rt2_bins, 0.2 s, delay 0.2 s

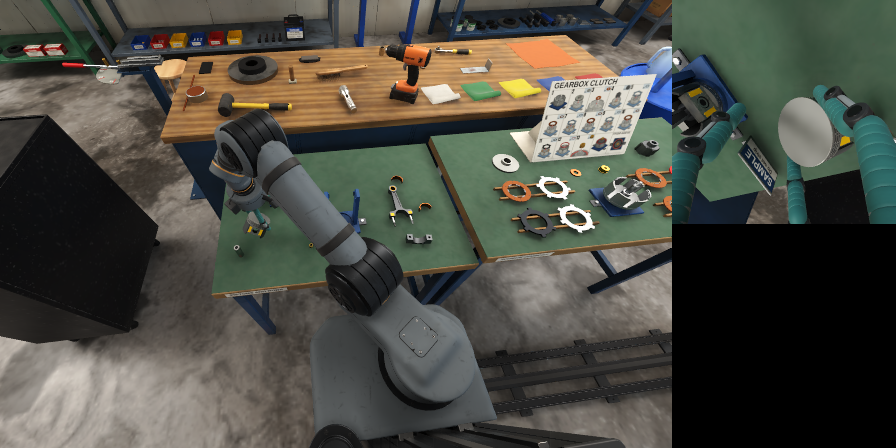R 580 338 95, 20 -6 -98, -96 -23 -18, 88. Camera 10 160 860, 55 -7 -83, -12 -99 0

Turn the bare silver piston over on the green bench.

0 110 119 117 139 148 112 98
